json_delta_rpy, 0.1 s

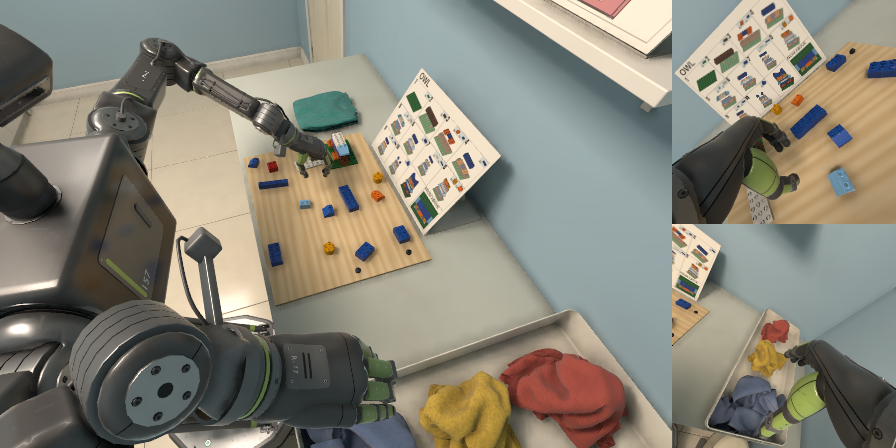R 370 -261 414, 0 0 -100, 100 0 0, 96, tips 15 -12 123, 21 106 124, 4 106 125, -13 107 122, -28 104 102. L 413 387 96, 0 -3 -100, -100 -2 0, 42, tips 15 -18 124, 24 -75 126, 7 -75 126, -10 -40 66, -22 -39 60. Base. Camera 377 -349 820, 7 59 -80, 99 -16 -3

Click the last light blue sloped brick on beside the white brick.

{"left": {"position": {"x": -11.5, "y": -12.2, "z": -7.1}, "rotation": {"roll": 0.4, "pitch": 0.1, "yaw": -1.1}}}
